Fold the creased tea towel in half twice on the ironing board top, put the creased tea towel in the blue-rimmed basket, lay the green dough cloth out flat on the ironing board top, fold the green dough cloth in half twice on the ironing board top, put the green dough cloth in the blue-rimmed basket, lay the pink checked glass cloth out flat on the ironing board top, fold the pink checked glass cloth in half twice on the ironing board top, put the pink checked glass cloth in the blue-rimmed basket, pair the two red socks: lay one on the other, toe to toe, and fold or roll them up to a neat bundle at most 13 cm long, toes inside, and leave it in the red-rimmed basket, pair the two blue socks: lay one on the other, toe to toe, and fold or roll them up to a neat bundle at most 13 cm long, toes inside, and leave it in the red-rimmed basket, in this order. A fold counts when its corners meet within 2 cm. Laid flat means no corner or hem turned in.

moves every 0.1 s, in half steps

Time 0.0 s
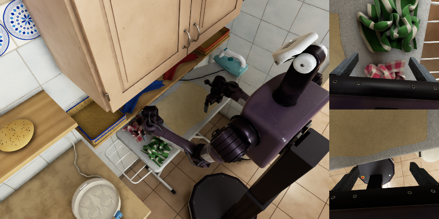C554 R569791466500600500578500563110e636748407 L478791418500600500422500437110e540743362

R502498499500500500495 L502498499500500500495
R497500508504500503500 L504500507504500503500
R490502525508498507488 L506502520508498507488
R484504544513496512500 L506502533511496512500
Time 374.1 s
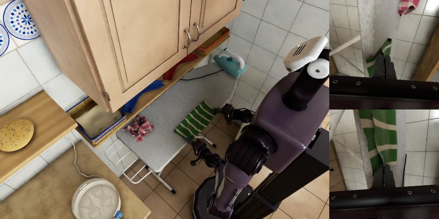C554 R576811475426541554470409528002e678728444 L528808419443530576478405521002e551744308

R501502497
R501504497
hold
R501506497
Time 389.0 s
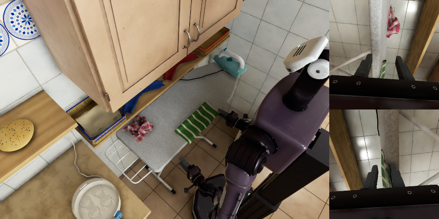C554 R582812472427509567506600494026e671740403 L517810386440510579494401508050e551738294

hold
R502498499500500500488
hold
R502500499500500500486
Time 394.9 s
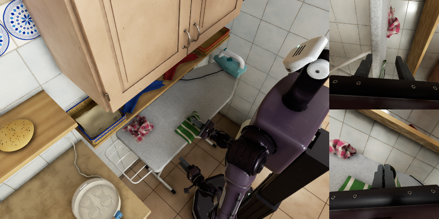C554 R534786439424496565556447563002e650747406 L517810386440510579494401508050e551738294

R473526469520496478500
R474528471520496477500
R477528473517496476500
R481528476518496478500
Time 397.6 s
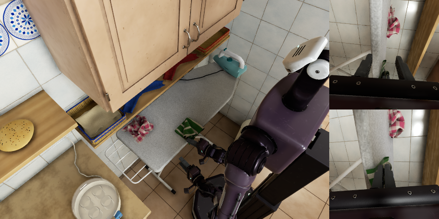C554 R528808417423522560482403514002e634747402 L517810386440510579494401508050e551738294

hold
hold
R503498501500498500500
R505500497497496495500
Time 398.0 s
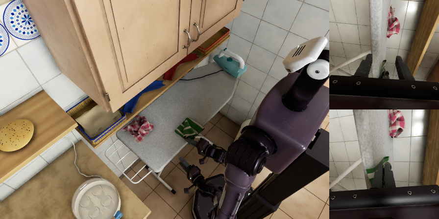C554 R529808418423523559482403514002e635747402 L517810386440510579494401508050e551738294

R508504494493494490500
R511506490493494490500
R511504490493494490500
hold
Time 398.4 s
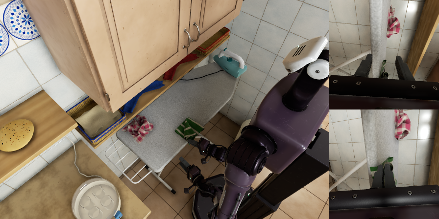C554 R530809416422532554474405518002e640748406 L517810386440510579494401508050e551738294

R502500499499498498500
hold
R502498499
hold
hold
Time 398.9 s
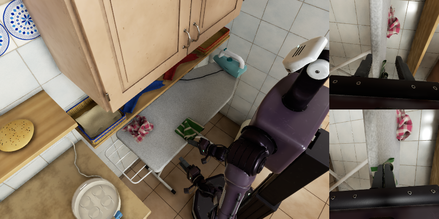C554 R530809416422533554473405518002e640748406 L517810386440510579494401508050e551738294

hold
hold
R502498499
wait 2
R504498500
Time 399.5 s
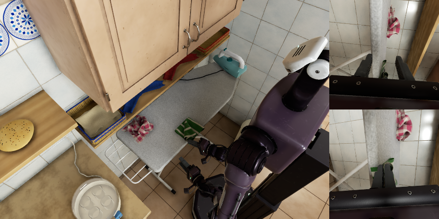C554 R530809415422532554473405518002e640748406 L517810386440510579494401508050e551738294

R503496501500500500510
R501494502500500500507
R501492502500500500512
R501492502
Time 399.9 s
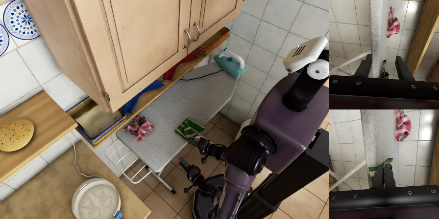C554 R530808416422533554473405518008e641748407 L517810386440510579494401508050e551738294

hold
hold
R504498498
R506498495
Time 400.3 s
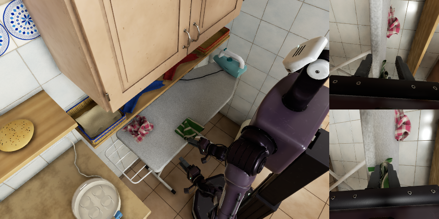C554 R530808416422533554473405518014e641748407 L517810386440510579494401508050e551738294

R511498490
R513498486
R516498487
R518496486
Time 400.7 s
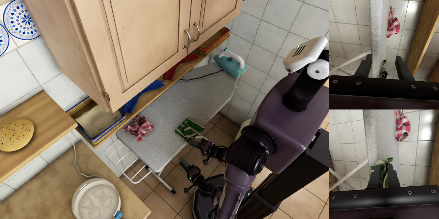C554 R532808413422533554473405519014e642747406 L517810385440510579494401508050e551738294

R525498487
R532498488
R539498493
R547498505
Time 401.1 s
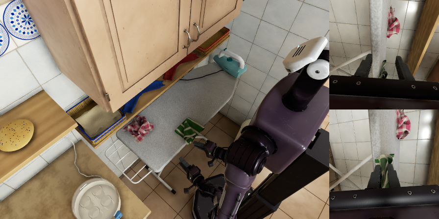C554 R540807411422533554473405518014e647747405 L517810385440510579494401508050e551738294

R539498510
R519500506
hold
hold
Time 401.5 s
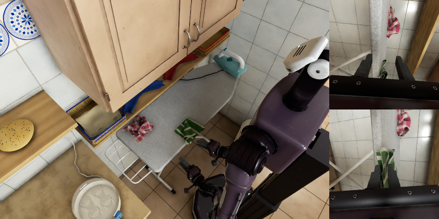C554 R543807412422533554473405518014e651746407 L517810386440510579494401508050e551738294

hold
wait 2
R503500501
hold
hold
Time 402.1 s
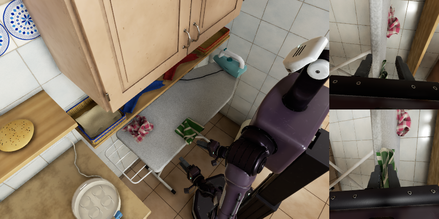C554 R543807412422533554473405518014e651746407 L517810386440510579494401508050e551738294

R513502512502500504506 L511500508
R524504521504502507516 L520502517
R532508528505502509500 L527504527500502500500
R537508533507502510526 L532504531500502500506
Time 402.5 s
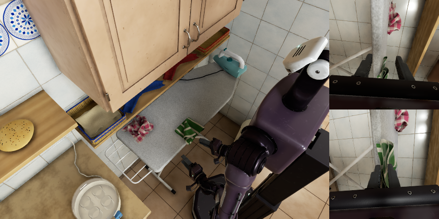C554 R548809417421527556478404516018e653746409 L521811390441510580494401508050e553740296

R538508535507502510500 L532504533500502500500
R535508534507500510521 L533506535
R533508535507500510500 L536506536500502500500e515514533
R533508535507502510506 L538506539501502502500e515514535
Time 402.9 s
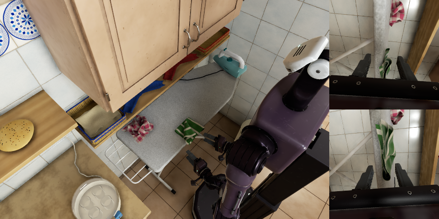C554 R555811425420518557486402510052e656746411 L528812398442510581495400508056e556742302

R532508536507502510500 L536506540
R527506536507502510504 L536506540502502499500
R515504533506502508500 L527504540
R501504529505502504500 L517504538501502502500
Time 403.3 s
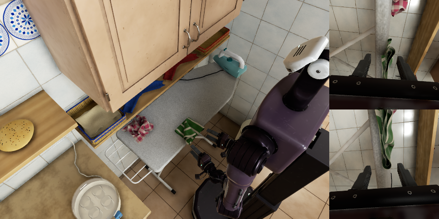C554 R560812433420510559492400506056e655746411 L535814407442509581495400507056e561745310

R486504534502502504500 L500502540
R474502538 L486502543
R471500531 L480500535
R475498522 L483500520
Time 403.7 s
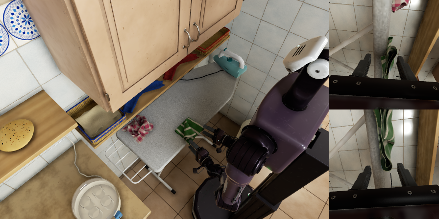C554 R554813440420508560494400505056e651747413 L532814415443508581496400507056e561747317

R487496509 L491498509
hold
hold
R502500499
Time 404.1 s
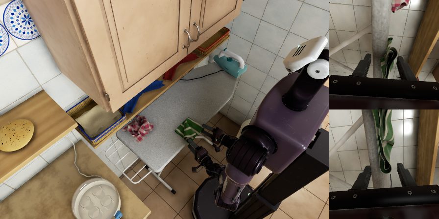C554 R553813441420509560493400505056e651747414 L531814416443508582496400507056e561747317

hold
R500498500500500500494 L500498500500500500494
R502494499 L500492500
R501490497500500500486 L502486499500500500486
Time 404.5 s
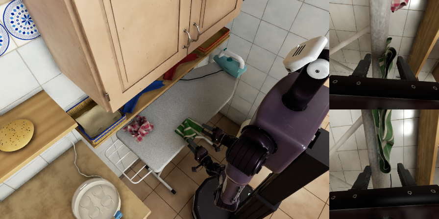C554 R553812441420509560493400506056e651747414 L531813416443508582495400507056e560747317

R501486497e505498513 L503484496
R502486499500500500485 L501482497500500500478
R502486499 L501484497
R502484499500500500496 L502484495500500500494
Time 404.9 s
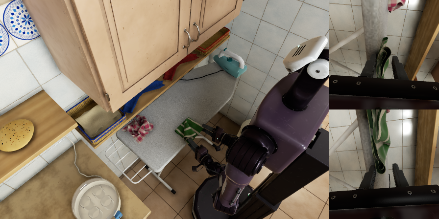C554 R553809441420509559493400506032e653746417 L531810416443509581495400508028e558746314

R502482499 L503482496
R502482499 L501482497
R496488502 L498488501
R494496505500500500492 L496494505500500500494
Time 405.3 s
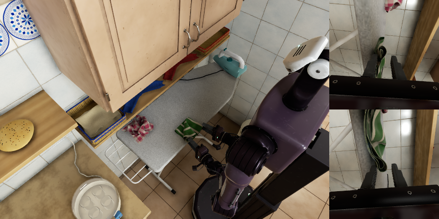C554 R553806441420509559493400506025e655746419 L531807416443509582495400508022e557745311

R492500506 L494500505
R494506505501500502486 L495504503501500502488
R499510503 L500508500
R502514499500500500494 L502510499500500500495
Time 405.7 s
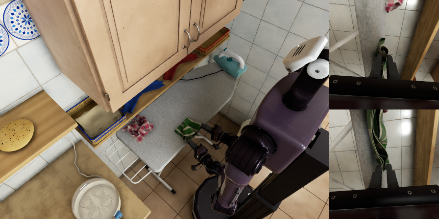C554 R552808442420508560494400506004e653746418 L530808417443508582496400507004e557746312

R503512496500500500495 L504510498500500500495
R502510499 L504510498
R502506499 L501506497
hold
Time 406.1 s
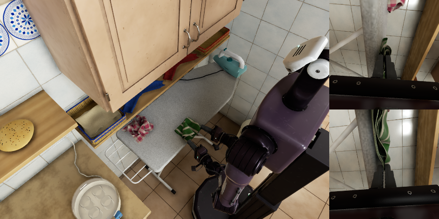C554 R552810442420508559494400505004e651747417 L530810416443508582496400507003e558746314

hold
hold
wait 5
R504500495 L504502495
R508502494 L508504494
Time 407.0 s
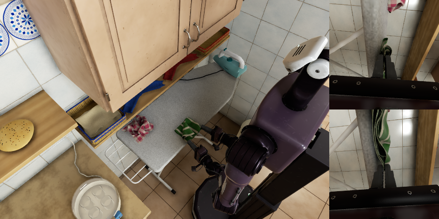C554 R552810442420509559493400506004e651747416 L530810416443509582496400507003e558746314

R510504493 L510504493
R508504494 L509506491
R508504494 L509506491
R508506494 L508506494
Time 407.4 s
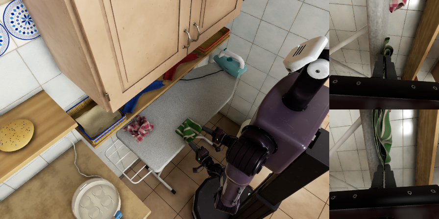C554 R554812440420508559494400506004e651747415 L532812414443508582496400507003e560746314

R508506494 L508506494
R506506495 L507506492
hold
R504500498 L504500498
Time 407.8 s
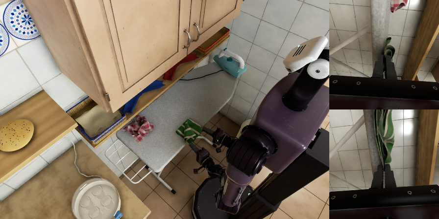C554 R555813440420508560494400505004e651747414 L533813413443508582496400507003e561746314

hold
hold
L502494499500500500510
L500488500500500500526
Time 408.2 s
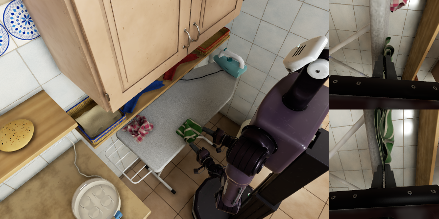C554 R555813440420508560494400506004e651747414 L533812414443508582496400507003e561746314

L500488500
L503490501500500500532
L504494503
L505500504500500500506
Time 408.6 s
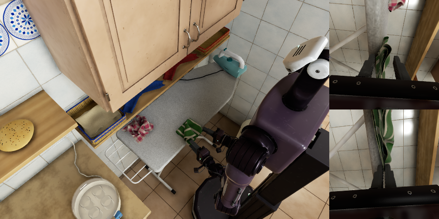C554 R555813440420508560494400506004e651747414 L533811414443509581495400507042e560746313

L498502505
L492502506
L489502505
L489498505500500500494
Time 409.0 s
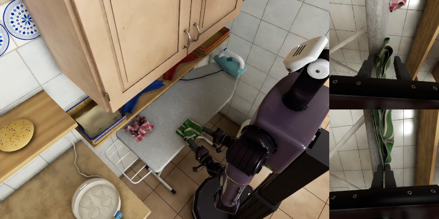C554 R555813440420508559494400506004e651747414 L531811416443509581495400507042e560746314

L491494500
L495492496500500500488
L499492494
L500494496
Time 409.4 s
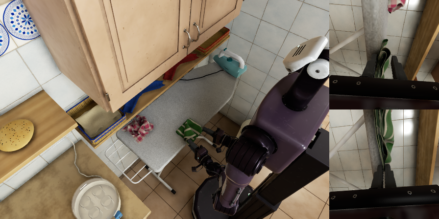C554 R555813440420508559494400506004e651747414 L530810415443509581495400508030e558746313

hold
hold
L501502497500500500490
L501506497500500500480
